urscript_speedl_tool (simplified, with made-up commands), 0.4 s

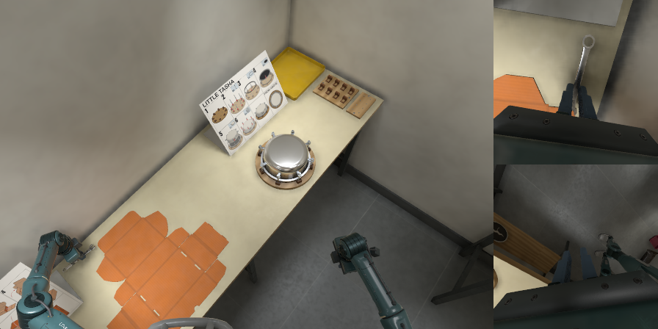R 251 1219 271, 0 100 0, 21 0 -98, 18. L -766 1348 340, 0 100 0, -69 0 73, 12. Base. Camera 1381, -6 88 48, 100 6 0

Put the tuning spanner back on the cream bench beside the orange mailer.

right: speedl(in_tool([0.000, 0.000, 0.000, 0.00, 0.00, 0.00]), a=5)
right: rq_move(212)
left: speedl(in_tool([0.000, 0.003, 0.047, 0.00, 0.00, 0.00]), a=5)
left: rq_move(255)
set_base([0.000, 0.000, 0.000])
